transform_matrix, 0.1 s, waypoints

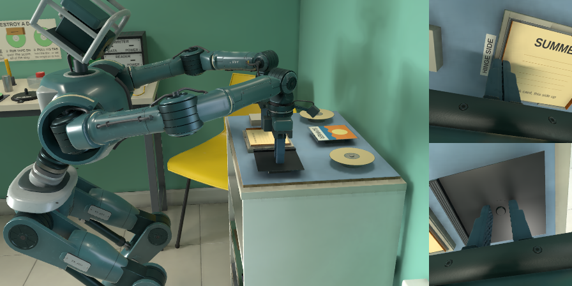R 573 -188 46, -1 0 -100, -3 -100 0, 24. L 571 71 43, -1 1 -100, 0 -100 -1, 0. Base. Camera 371 -1278 537, 2 93 -38, 100 -4 -4
right matrix: 0.999 -0.033 -0.013 0.573 -0.033 -0.999 0.001 -0.188 -0.013 0.000 -1.000 0.046; gripper: 0.024
left matrix: 1.000 0.002 -0.014 0.571 0.002 -1.000 0.006 0.071 -0.014 -0.006 -1.000 0.043; gripper: 0.000
base: 0.000 0.000 0.000

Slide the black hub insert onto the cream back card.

right matrix: 1.000 -0.025 -0.009 0.573 -0.025 -1.000 0.006 -0.187 -0.009 -0.005 -1.000 0.046
left matrix: 1.000 0.002 -0.012 0.571 0.002 -1.000 0.005 0.071 -0.012 -0.005 -1.000 0.043; gripper: 0.004
